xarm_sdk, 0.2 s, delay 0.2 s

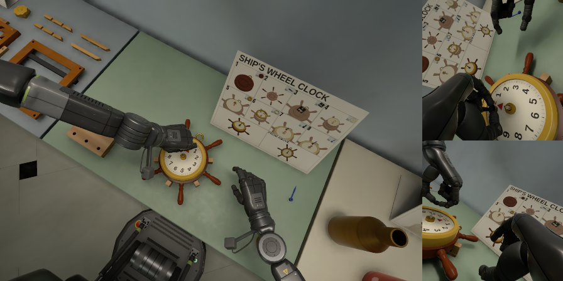R 447 -119 112, 31 50 -81, 72 42 54, 30, tips 14 16 125, 15 77 125, 6 43 74, -10 40 66, -22 39 59. L 444 80 105, 2 5 -100, -65 76 3, 3, tips 18 -34 106, 19 -59 108, 7 -45 64, -10 -42 57, -22 -42 52. Base. Camera 302 -70 788, 30 11 -95, 50 -87 6
right.set_servo_cartesian([447.3, -118.8, 111.7, 146.0, -13.3, 129.1])
right.set_gripper_position(262)
right.move_thumb(14.4, 15.8, 124.6)
right.move_index(15.3, 77.3, 125.1)
right.move_middle(6.1, 43.5, 74.5)
right.move_ring(-10.0, 40.1, 66.2)
right.move_little(-21.5, 38.7, 59.2)
left.set_servo_cartesian([444.1, 80.0, 105.1, 178.5, 3.1, -139.2])
left.set_gripper_position(26)
left.move_thumb(17.8, -33.8, 106.4)
left.move_index(18.5, -58.9, 108.0)
left.move_middle(6.6, -44.6, 64.3)
left.move_ring(-10.1, -41.7, 57.5)
left.move_little(-21.9, -41.6, 51.9)
base.move(0.0, 0.0, 0.0)

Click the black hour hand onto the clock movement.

right.set_servo_cartesian([447.3, -119.0, 112.2, 145.9, -13.3, 129.1])
right.set_gripper_position(261)
right.move_thumb(14.6, 16.0, 124.6)
right.move_index(15.3, 77.8, 125.2)
right.move_middle(6.1, 44.0, 74.8)
right.move_ring(-10.3, 40.1, 66.7)
right.move_little(-21.3, 38.6, 59.3)
left.set_servo_cartesian([433.9, 69.5, 88.7, 180.0, 2.2, -142.6])
left.set_gripper_position(3)
left.move_thumb(17.9, -37.3, 105.0)
left.move_index(18.9, -55.1, 106.3)
left.move_middle(6.6, -44.8, 65.0)
left.move_ring(-10.5, -41.1, 58.3)
left.move_little(-21.6, -41.6, 51.8)
